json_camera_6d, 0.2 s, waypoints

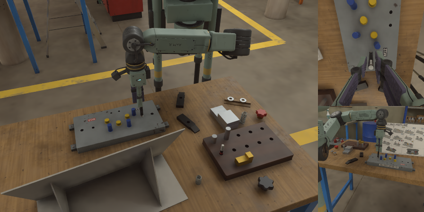R -75 -21 987, 3 76 65, -25 -62 74, 19. Base. Camera 731, -2 -76 -65
{"arm": {"position": [-0.075, -0.021, 0.987], "rotation": [-0.969, 0.179, -0.173, -0.247, -0.621, 0.744], "gripper": 0.019}, "base": [0.000, 0.000, 0.000]}

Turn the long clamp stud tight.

{"arm": {"position": [-0.071, -0.018, 0.983], "rotation": [-0.350, 0.613, -0.708, -0.936, -0.210, 0.282], "gripper": 0.019}, "base": [0.000, 0.000, 0.001]}
